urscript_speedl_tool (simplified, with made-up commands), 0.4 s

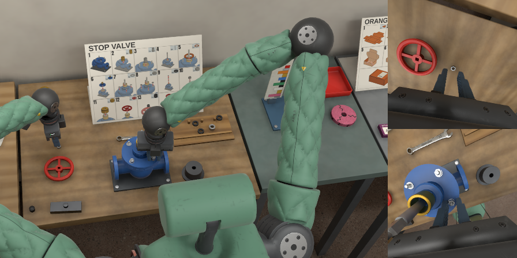R 14 1511 1046, 0 100 7, 100 0 5, 20. L -327 1605 1161, 7 100 2, -24 0 97, 25. Base. Camera 2437, 8 79 61, 100 -10 0

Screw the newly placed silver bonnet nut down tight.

right: speedl(in_tool([0.001, 0.004, 0.000, 0.13, -0.02, -1.94]), a=5)
right: rq_move(209)
left: speedl(in_tool([-0.001, 0.000, 0.000, 0.00, 0.00, 0.00]), a=5)
left: rq_move(197)
set_base([0.000, 0.000, 0.000])
